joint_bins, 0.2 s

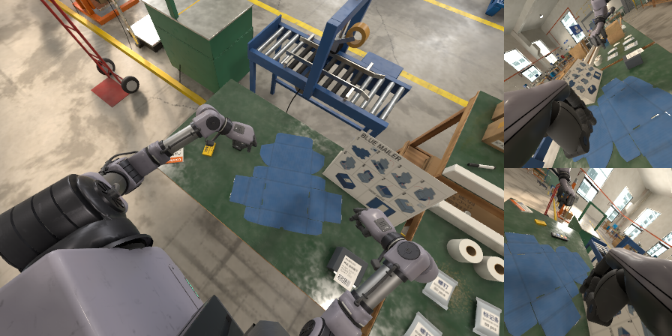R joints 16 3 92 48 -84 -61, 526 -149 1092, 9 20 -97, 40 89 22, 0, tips 21 44 81, 20 47 124, 5 43 75, -11 40 66, -27 38 60. L joints -6 38 106 75 -62 -51, 437 320 1092, 13 -18 -97, -57 79 -23, 0, tips 21 -44 80, 20 -47 125, 5 -43 74, -11 -40 66, -27 -38 60. Torso joints 734. Base. Camera 198 41 1821, 25 27 -93, 73 -68 0

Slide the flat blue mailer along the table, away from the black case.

128 128 125 128 130 126 0 128 128 128 128 128 128 128 128 128 128 128 128 128 128 128 128 126 125 127 128 125 0 128 128 128 128 128 128 128 128 128 128 128 128 128 128 128 114 128 128 128
